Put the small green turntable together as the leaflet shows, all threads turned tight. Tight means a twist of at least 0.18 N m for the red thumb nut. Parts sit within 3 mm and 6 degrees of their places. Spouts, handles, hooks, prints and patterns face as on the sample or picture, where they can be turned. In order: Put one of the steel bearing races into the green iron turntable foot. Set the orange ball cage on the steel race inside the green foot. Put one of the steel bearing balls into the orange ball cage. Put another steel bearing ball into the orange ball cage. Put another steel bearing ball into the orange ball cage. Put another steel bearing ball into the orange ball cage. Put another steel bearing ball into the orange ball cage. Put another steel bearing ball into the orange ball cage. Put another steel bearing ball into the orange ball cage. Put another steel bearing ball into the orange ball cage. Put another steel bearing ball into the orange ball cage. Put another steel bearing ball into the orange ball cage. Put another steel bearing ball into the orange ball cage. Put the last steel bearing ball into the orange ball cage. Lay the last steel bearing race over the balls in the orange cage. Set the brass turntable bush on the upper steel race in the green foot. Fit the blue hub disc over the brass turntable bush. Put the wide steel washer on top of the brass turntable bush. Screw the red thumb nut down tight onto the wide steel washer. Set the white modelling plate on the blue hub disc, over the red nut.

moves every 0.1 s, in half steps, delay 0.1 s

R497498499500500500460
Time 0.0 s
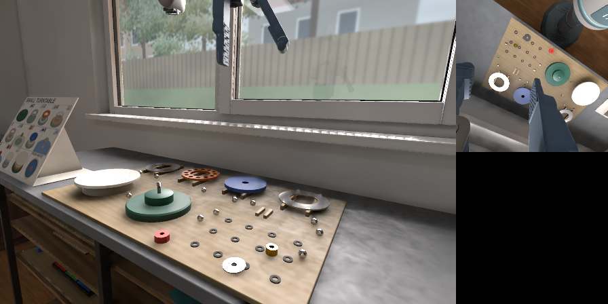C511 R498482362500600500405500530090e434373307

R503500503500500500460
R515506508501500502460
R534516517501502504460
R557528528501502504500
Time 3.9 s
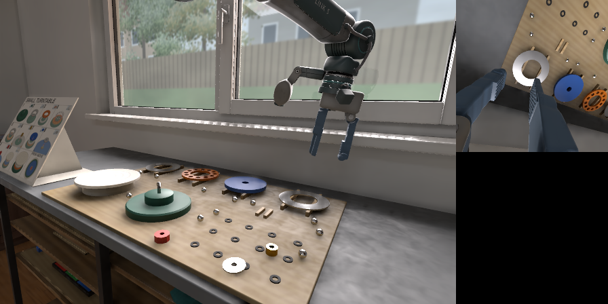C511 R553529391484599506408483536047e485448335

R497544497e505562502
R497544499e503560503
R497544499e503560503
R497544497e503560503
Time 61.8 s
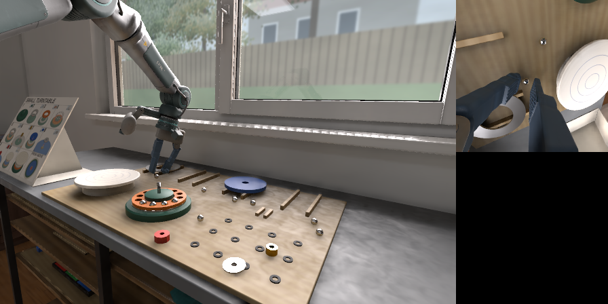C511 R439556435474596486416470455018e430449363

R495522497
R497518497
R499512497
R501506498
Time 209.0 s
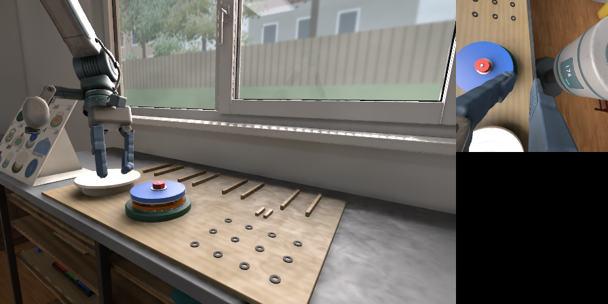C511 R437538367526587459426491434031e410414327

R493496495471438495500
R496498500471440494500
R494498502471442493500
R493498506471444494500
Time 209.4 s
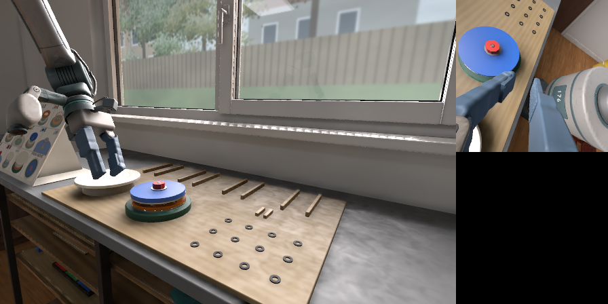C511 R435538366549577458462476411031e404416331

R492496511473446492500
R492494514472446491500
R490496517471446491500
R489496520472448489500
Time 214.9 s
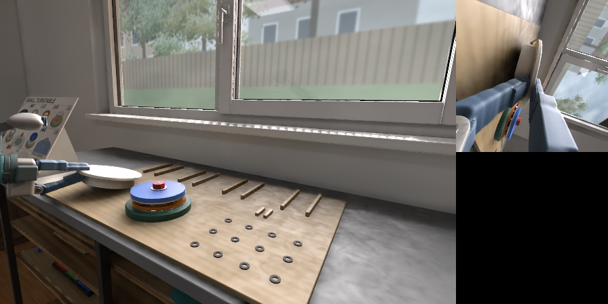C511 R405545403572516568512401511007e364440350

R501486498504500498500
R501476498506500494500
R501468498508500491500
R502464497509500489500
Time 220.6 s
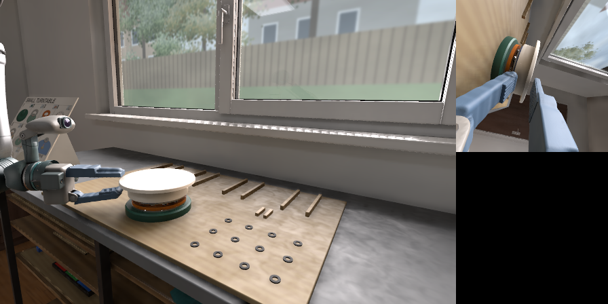C511 R440541378599501514501400500029e379446362

R478490493500500506500
R482486495499500514500
R476478495497500522500
R472466493497500530529
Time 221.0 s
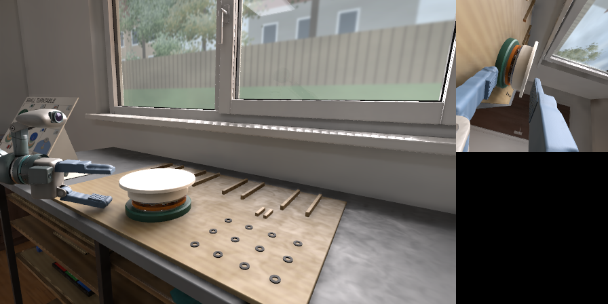C511 R435539377599508514507400501061e376441357

R472454493497500534500
R478446493495500534500
R484444495495502534500
R486446496495502532500
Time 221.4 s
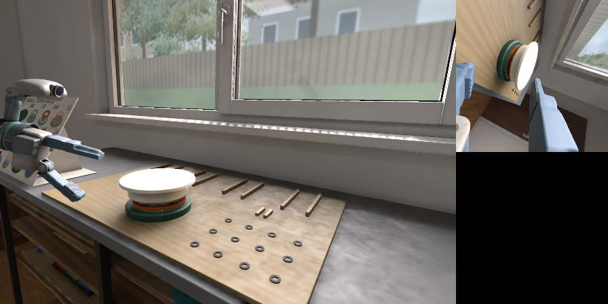C511 R429530376594531514531405505090e380423338

R488452496497500528500
R490460496499500520500
R494472496498500514500
R498484498
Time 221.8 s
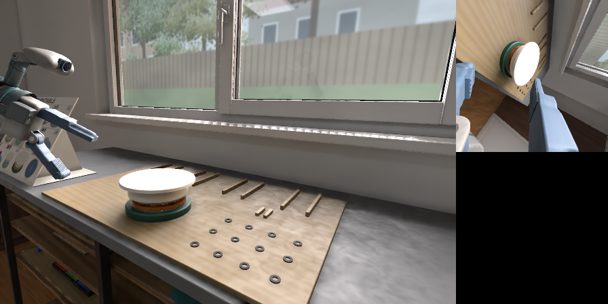C511 R426521376587548513547412507090e389412319

R500492498500500502500
hold
hold
hold
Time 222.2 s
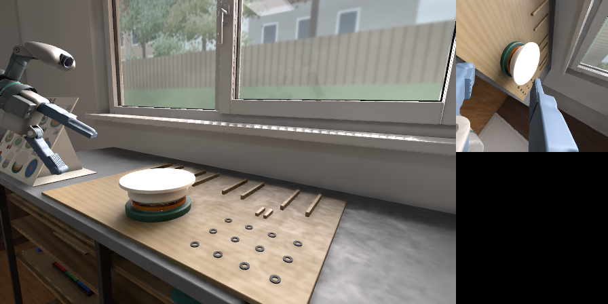C511 R426519376586550512549413507090e391410316

hold
hold
hold
hold
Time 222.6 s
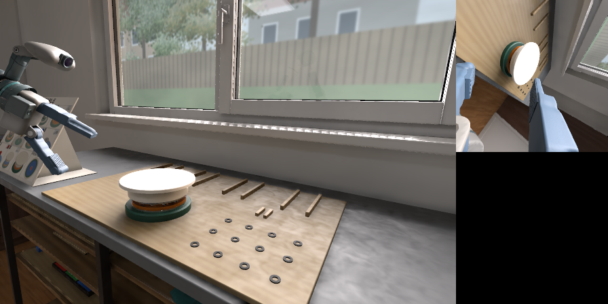C511 R426519376586550512549413507090e391410316

hold
hold
hold
hold
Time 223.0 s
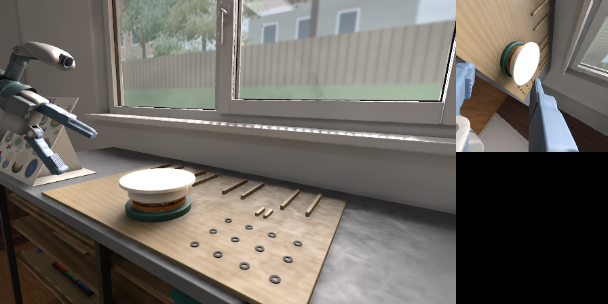C511 R426519376586550512549413507090e391410316

done
